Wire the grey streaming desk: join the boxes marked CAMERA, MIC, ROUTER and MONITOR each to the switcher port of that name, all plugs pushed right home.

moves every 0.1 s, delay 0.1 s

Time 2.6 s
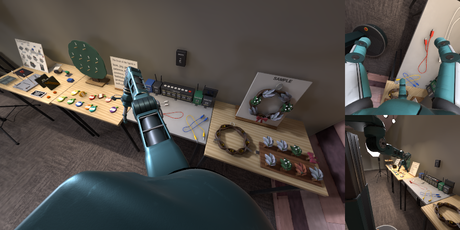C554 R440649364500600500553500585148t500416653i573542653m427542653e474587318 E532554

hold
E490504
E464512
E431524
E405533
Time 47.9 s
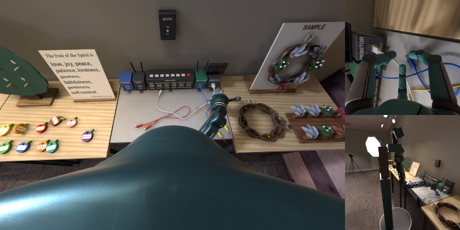C565 R569661353524573564474568431034t500475653i522513653m478513653e508645257 E501564

R499509499500501499500t500507498i492496497m508496497
R497512497t500503500i498499500m502499500
R494511495500501500500t500504498i495497498m505497498
R491511494t500509496i489494495m511494495
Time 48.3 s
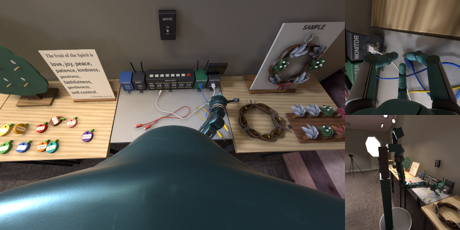C565 R568664352525573563474568432025t500479652i518510651m482510651e506646255 E501564

R491510494t500499501i501500501m499501501
R494507496t500497502
Ri507504504m492505504
Rm494503503
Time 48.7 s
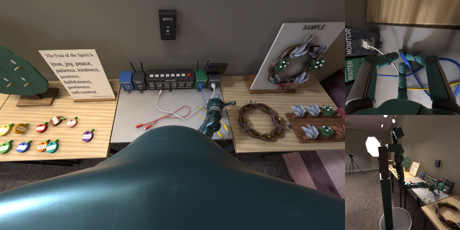C565 R566667350525573564473568432023t500480652i517510652m483510652e504646253 E501564

hold
hold
hold
R500502498500499500500t500502500i497498500m502499500
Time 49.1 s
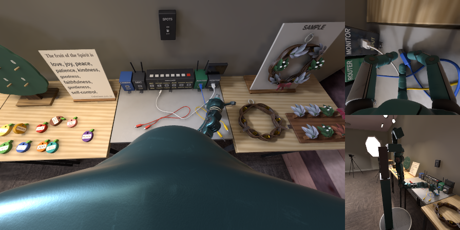C565 R566667350525573564473568432027t500479652i519511653m480511653e504646252 E501564

R500503497500498500500t500505500i495497499m506497499
R500504497500498500500
R500504499t500505500i495497500m505497500
Rt500505500i496498500m504498500
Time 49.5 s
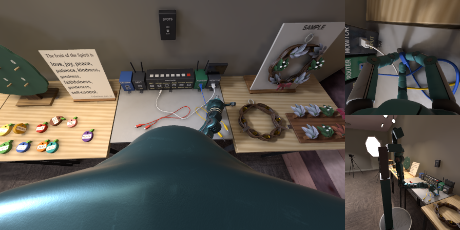C565 R566668350524573564475568432017t500483652i515508652m486508652e503646252 E501564

Rt500505500i501500500m499500500
R500503500t500505500
Rt500505500
Rt500504498i494497498m506497498
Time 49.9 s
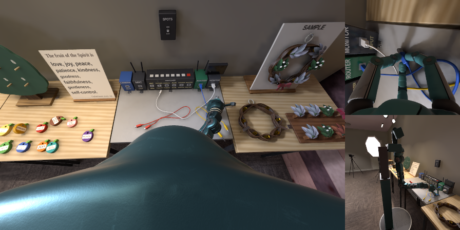C565 R566668350524573564475569432012t500488653i514508652m486508652e503646252 E501564

Rt500508495i487493494m513493494
R500501500t500505497i492495497m508495497
R500493500t500505497i492495496m508495496
R500484500t500505498i491495496m509495496
R500478500t500505498i490494495m510494495
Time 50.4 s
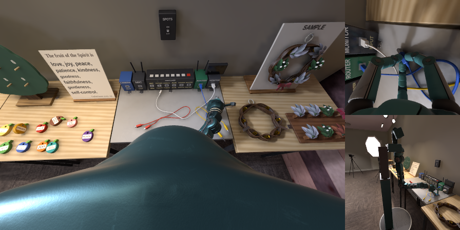C565 R566668349524573564475568431008t500491651i513507652m488507652e503646252 E501564

R500479500t500505497i489494494m511494494
R500486500t500506497i487493493m512493493
Ri486492493m513492493
Rt500506497i485492492m514492492
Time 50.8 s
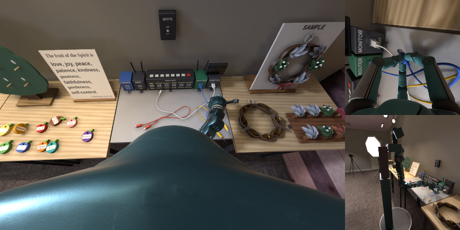C565 R566660349524573564475568432006t500494650i512507652m488507652e504646253 E501564

Rt500507496i484491491m515491491
Rt500507496i483490490m516491491
R500499500t500508496i482490489m517490490
R500495500t500508496i481489488m518490489e500495500
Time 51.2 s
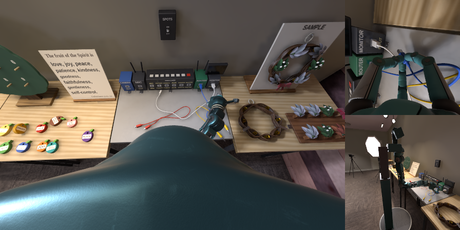C565 R566660349524573564475568431005t500495649i512507652m489507652e504646253 E501564

R500487500t500508495i480489487m519489487e500487500
R500481500t500509494i479488486m520489486e500481500
R500482500i478488485m521488486e500481500
R500488500t500510494i477487484m522488485e500487500
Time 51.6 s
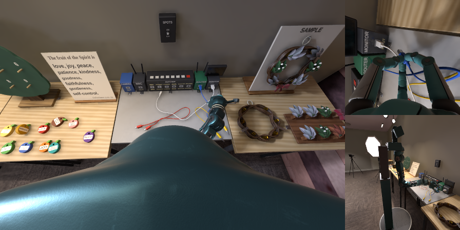C565 R566659349524573564475568432004t500496649i512507652m489506652e504646253 E501564

Ri476487483m523487484
Rt500511493i475486482
Ri474486481m524486482
Rt500512493i474485481m525486482
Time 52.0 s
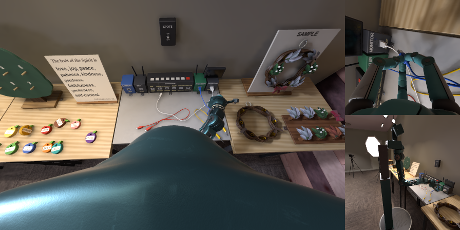C565 R566660349524573564475568431003t500496649i512507652m489506652e504646253 E501564

Rt500512492i473485479m526486480
R497499501499499496500t500513492i472484479m527485480
R493497503498496489500t500513491i471484477m528485478
R489496505497494483500
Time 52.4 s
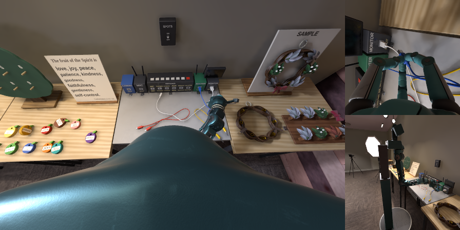C565 R565660350525573564476569431003t500497648i512507652m489506651e504646253 E501564

R488495505497493481500i470484476m529485478
R488495505497493482500
R489495505497493482500
R488495505497493482500t500512492i470484476m529485478
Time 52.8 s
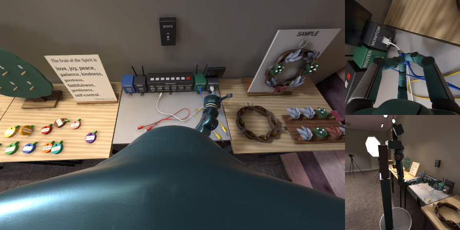C565 R561658352536568563500568427002t500497648i512507652m489506651e502646251 E501564

R487496505497493482500i470484476m529485478
R487496505497493482500i470484476m529485478
R487497505497493481500i470484477m529485478
R486498506498493481500i470484476m529485478
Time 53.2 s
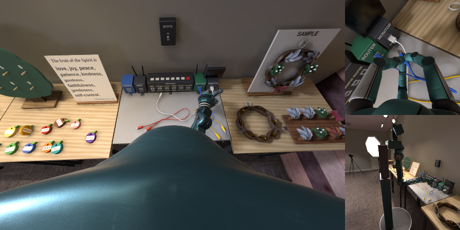C565 R557656354547560564524562425002t500497648i512507652m489506651e500647249 E501564

R485499507497493482500t500512493i469484476m529485478
R484499508497493482500i469484476m529485478
R481499509497493482500i469484476m529486478
R479500509498492482500i469484476m529486478
